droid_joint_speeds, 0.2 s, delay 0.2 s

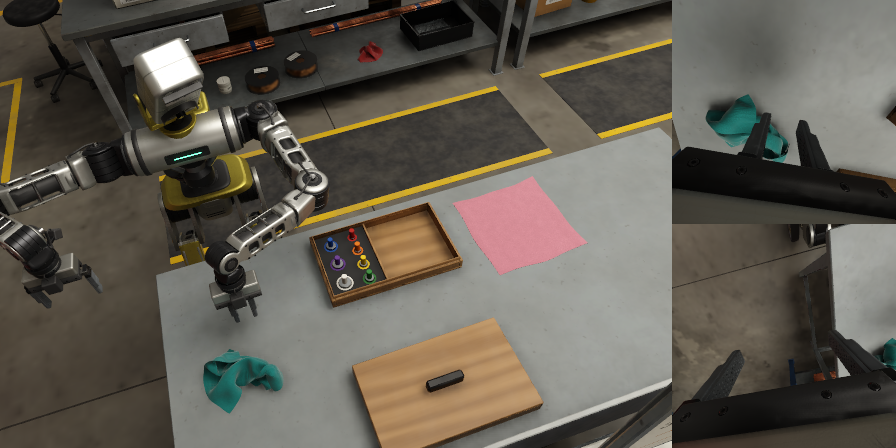R joints 112 71 -92 107 -77 105 -142, 390 -340 212, 0 0 -100, 0 100 0, 110. L joints 86 15 -81 78 -102 93 -117, 521 36 109, 14 0 -99, -2 100 0, 34. Torso joints 365. Base. Camera 1214 143 1238, -61 13 -78, 30 95 -8

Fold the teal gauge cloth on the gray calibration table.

[0.00, 0.00, 0.00, 0.00, 0.00, 0.00, 0.00, 0.00, -0.14, -0.54, -0.14, -0.83, -0.15, -0.35, -0.37, 0.69, 0.000, 0.000, 0.000, 0.00]
